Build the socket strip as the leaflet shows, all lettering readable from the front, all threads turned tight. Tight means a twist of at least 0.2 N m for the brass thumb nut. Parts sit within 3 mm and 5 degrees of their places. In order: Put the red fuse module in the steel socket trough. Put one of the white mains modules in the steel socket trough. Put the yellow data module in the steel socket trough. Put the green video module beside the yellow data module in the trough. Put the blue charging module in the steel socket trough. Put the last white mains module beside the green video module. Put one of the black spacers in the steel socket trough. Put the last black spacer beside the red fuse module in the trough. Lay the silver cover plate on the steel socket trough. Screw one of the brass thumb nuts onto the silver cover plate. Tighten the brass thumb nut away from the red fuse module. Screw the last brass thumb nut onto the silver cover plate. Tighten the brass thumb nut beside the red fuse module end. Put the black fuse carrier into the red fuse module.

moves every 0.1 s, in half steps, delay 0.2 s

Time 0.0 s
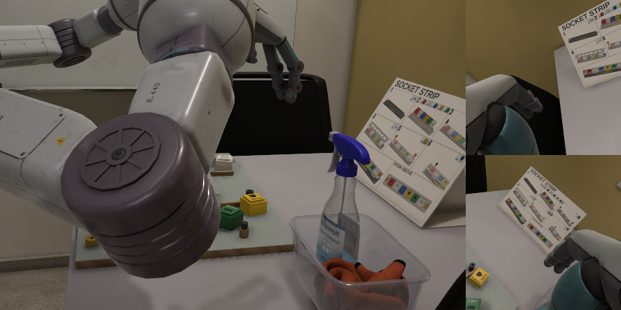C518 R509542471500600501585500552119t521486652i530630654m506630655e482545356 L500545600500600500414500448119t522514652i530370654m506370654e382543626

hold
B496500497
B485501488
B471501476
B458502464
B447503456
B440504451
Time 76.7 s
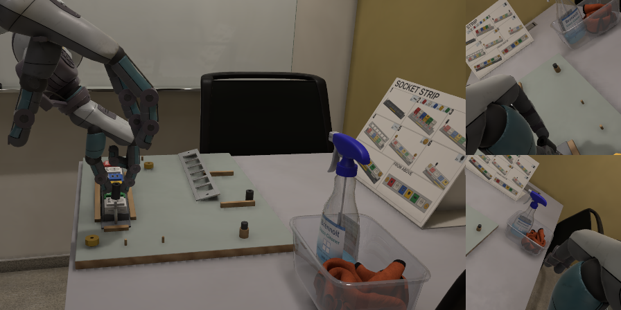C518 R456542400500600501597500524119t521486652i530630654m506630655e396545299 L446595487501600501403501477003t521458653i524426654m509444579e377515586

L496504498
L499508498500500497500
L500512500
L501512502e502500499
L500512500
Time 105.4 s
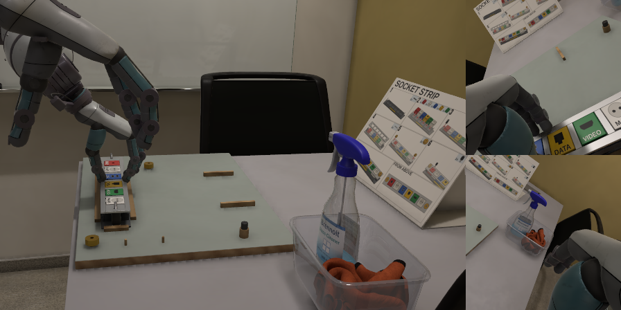C518 R456542400500600501597500524119t521486652i530630654m506630655e395545298 L437603524499600503405500467036t521470653i534417655m509411654e345528608

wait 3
L500502500
L500504500t502491498i499502499m500503499
L500502500t501505500i500491500m500494500
Lt501516500i500481500m500487500
Lt501520500i500479500m500485500
L500500500t500517500i500486500m500490500
L500496500t500507500i500495500m500496500
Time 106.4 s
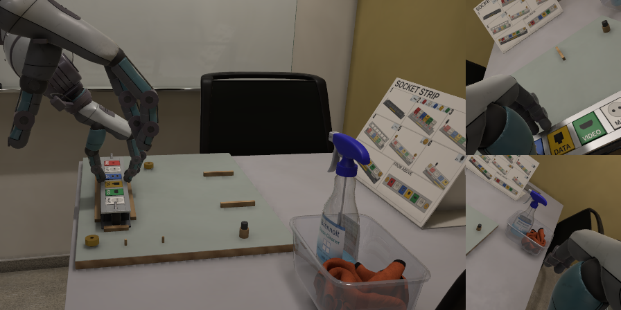C518 R456542399500600501597500524119t521486652i530630654m506630655e395545298 L437603524499600503405500467055t521478654i534404655m509402654e346528608

L500490500t500501500
L500476500
L499460496500498500500
L499452480
L502456458500496500500e538472480
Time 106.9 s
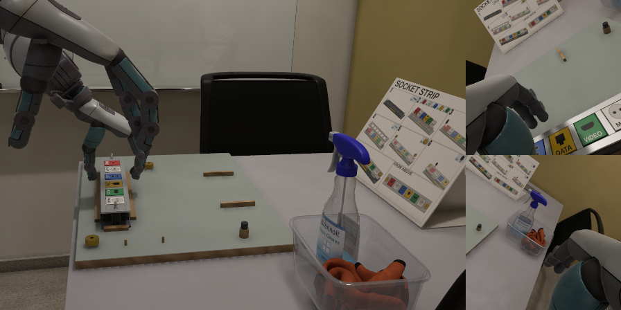C518 R456542399500600501597500524119t521486652i530630654m506630655e395545298 L437601524499600503405500467073t521489653i534395655m509395654e345527608

L503472431500486500500e575470463
L503492408500476500500e606476443
L504502399500468500500e622482425
L505500398500462500500e626486411
L504500397499458498500e625490400
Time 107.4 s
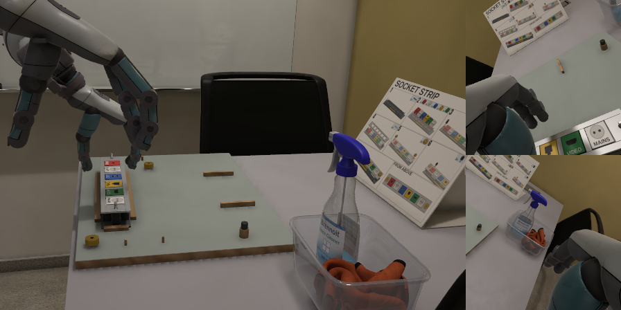C518 R456542399500600500597500524119t521486652i530630654m506630655e395545298 L437592508499600502411500455073t521488653i534395655m509395654e366520596

L502502398499458498500e617488387
L504502399500458500500e603460376
L505498404500458500500e587424369
L502498413500460500500e566416372
L501500425500464500500e552444386
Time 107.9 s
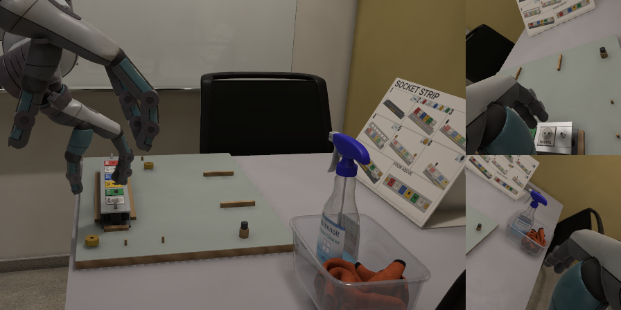C518 R456542400500600500597500524119t521486652i530630654m506630655e395545298 L438592484500600500431500427073t521488653i534395655m509395654e390516573

L503502443500474500500e535460413
L503510462500484500500e520464435
L502506480500492500500e508474462
hold
hold
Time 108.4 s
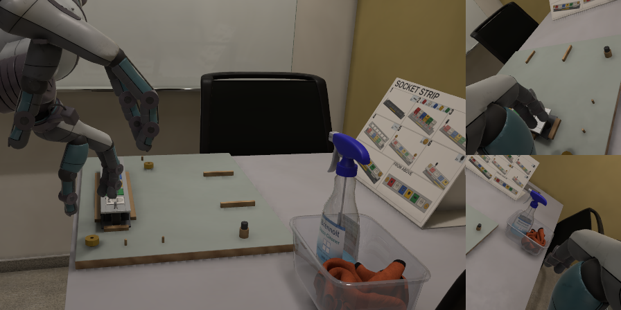C518 R456542399500600500597500524119t521486652i530630654m506630655e395545298 L439593465501600500455501411073t521488653i534395655m509395654e403499544

hold
L500504500t500498500i500502500m500502500
L500508500t500495500i500505500m500505500
L500510500t500492500i500508500m500508500
L501510502t500490500i500510500m500510500
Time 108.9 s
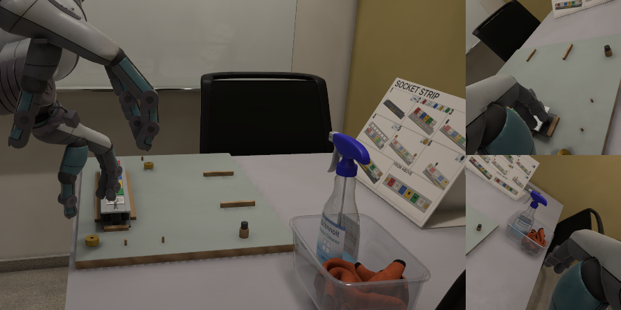C518 R456542400500600501597500524119t521486652i530630654m506630655e395545298 L439594465501600500456501410072t521488653i534396655m509396654e403499544

L501510502t500489500i500511500m500511500
L500510500t500490500i500511500m500510500
L500510500t500493500i500505500m500505500
L500514500t500497500i500504500m500504500
L503528500t500501500m500501500
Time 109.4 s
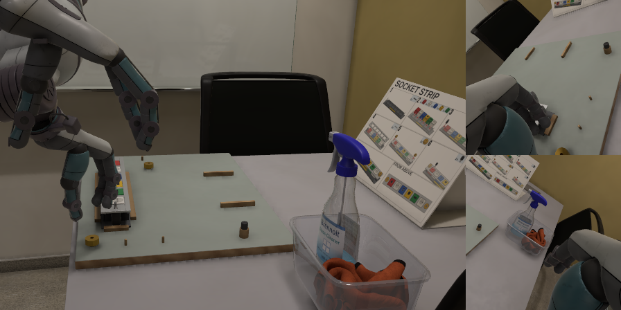C518 R456542399500600501597500524119t521486652i530630654m506630655e395545298 L439596465501600500456501410044t522475653i534410655m509410654e404501544

L503544500t500496499i500504499m500503499
L501552502t500498500i500501500m500501500e511524494
L501552502t500499500i500499500
L500540500
L500528500
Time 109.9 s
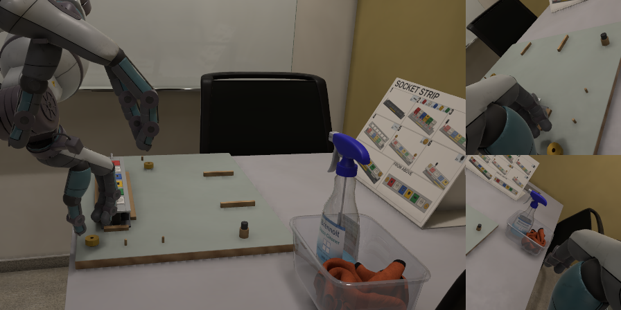C518 R456542399500600501597500524119t521486652i530630654m506630655e395545298 L439607465501600500455501410035t522470653i534415654m509414654e406508542

L500514500
hold
L500500500
hold
Lt500498500i500502500m500502500
Lt500495500i500505500m500505500
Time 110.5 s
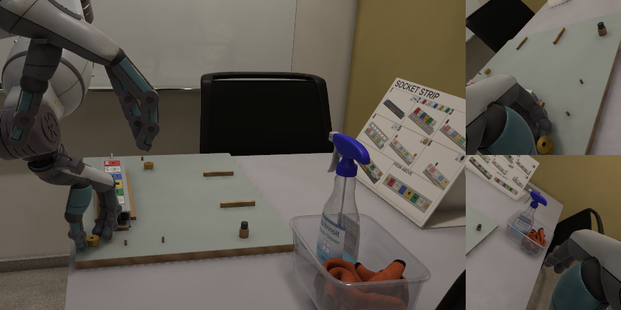C518 R456542399500600501597500524119t521486652i530630654m506630655e395545298 L439612465501600500455501410036t522470653i534414655m509414654e407510542

hold
Lt500495500i500505500m500505500
Lt500496500i500505500m500505500
Lt500496500i500505500m500505500
Lt500496500i500505500m500505500
Lt499500500i500505500m500502500
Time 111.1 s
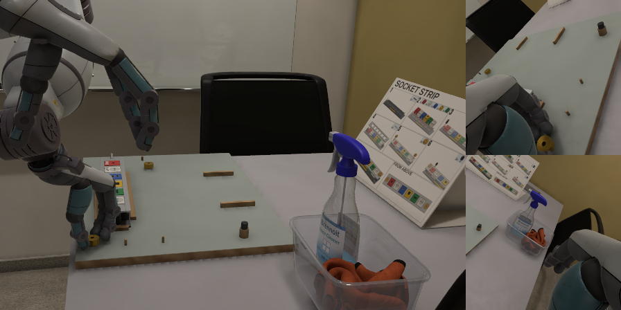C518 R456542399500600501597500524119t521486652i530630654m506630655e395545298 L439612465501600500455501410022t522464653i534421655m509422654e407510542

Li500505500m500499500
Lt500495499i500501499m500502499
Lt501490498i499501499m500504499
hold
L500496500t501493498
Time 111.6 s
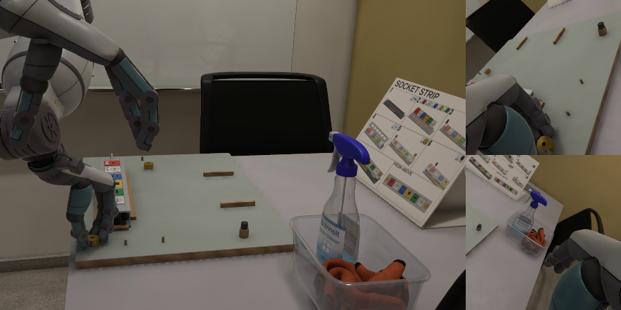C518 R456542399500600501597500524119t521486652i530630654m506630655e395545298 L439612465501600500455501410018t521463654i534425655m509424655e407510542

L500476500t501493498i500503499m499504498
L500454500t501492498i500504499m499505498
L501430507e480452513
L504420517
L514428546t501491497i499505498
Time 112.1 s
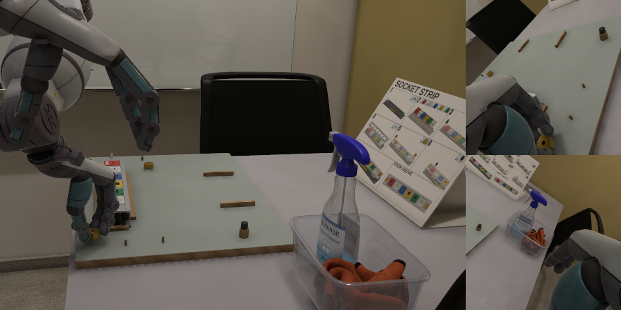C518 R456542399500600501597500524119t521486652i530630654m506630655e395545298 L439605466501600500455501410016t521461653i534425655m509424655e405505544

L522450572t501490497m500505498
L525478582t502489497i499506498e459488564
L525502575e466494553
L517522550e482510535
L510530528
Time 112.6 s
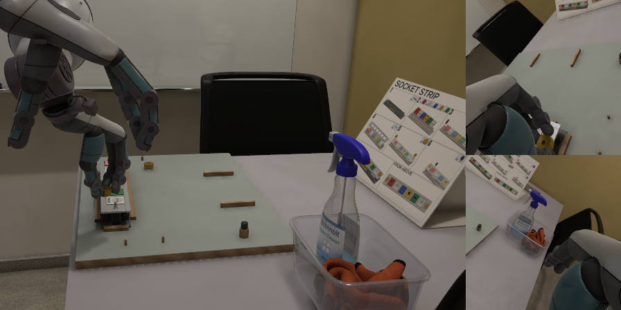C518 R456542400500600501597500524119t521486652i530630654m506630655e395545298 L444592481501600500456500410016t522461653i534425654m509425654e395498558

L503524510
L501510504502502499500
L500500500
hold
hold
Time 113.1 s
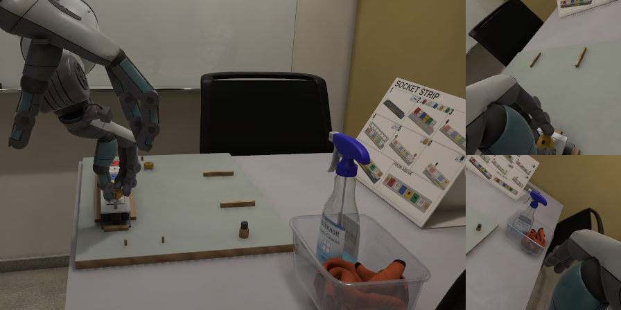C518 R456542399500600501597500524119t521486652i530630654m506630655e395545298 L446597487501600501455501411015t522460653i534425654m509425654e394501561

hold
L500502500
L497502500
L496506498
L497508500
L500510500
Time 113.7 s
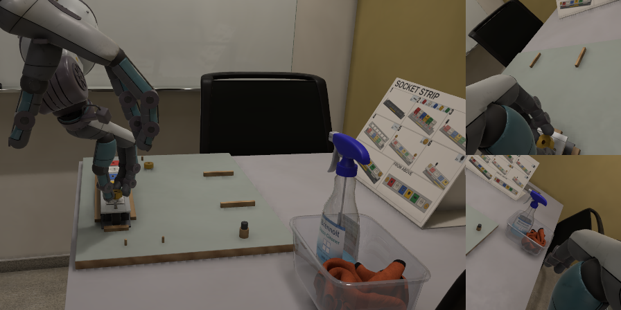C518 R456542399500600501597500524119t521486652i530630654m506630655e395545298 L446597486501600501455501411015t522460653i534425654m509425654e395502561

L500510500
L500510500
L500510500
L500510500
L500512500
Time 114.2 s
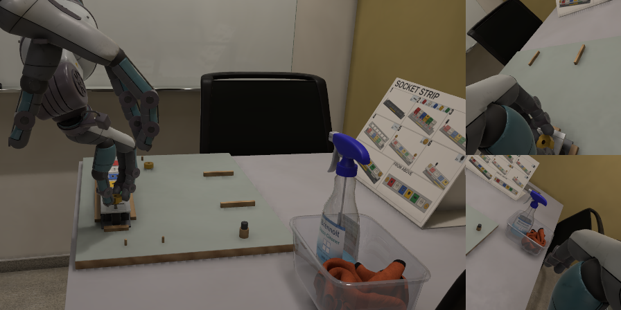C518 R456542399500600501597500524119t521486652i530630654m506630655e395545298 L446600486501600501455501411015t522460653i534425654m509425654e395503561

L500508500
hold
hold
L500502500500512500500t502487497i498507498m500506498e493494508
L500502500500528500500t502484496i498508498m500507497
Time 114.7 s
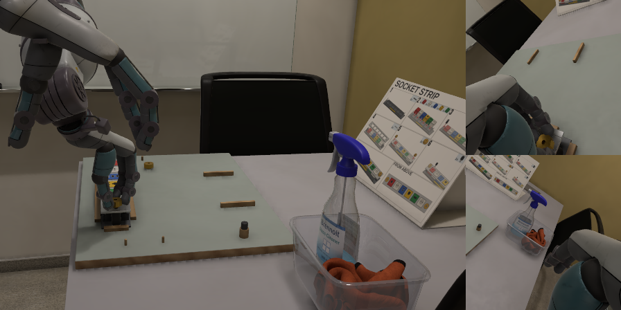C518 R456542399500600501597500524119t521486652i530630654m506630655e395545298 L446601486501600501455501411015t522461653i534425654m509425654e396504561

L498502501500544500500e475490530
L498502501499558498500t502484495i498509497
L498502501497576500500e446494567
L500502503497590500500e432496578
L498502501497602500500
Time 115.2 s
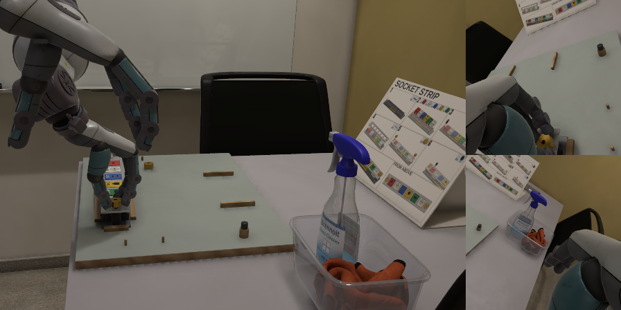C518 R456542399500600501597500524119t521486652i530630654m506630655e395545298 L446601486501600500420501439015t522460653i534425654m509425654e388502570

L498502501497606500500e415512586
L498502501499598498500
L500500500499586498500e442500546
L500502500497576500500e455488531
L500502500496564501500
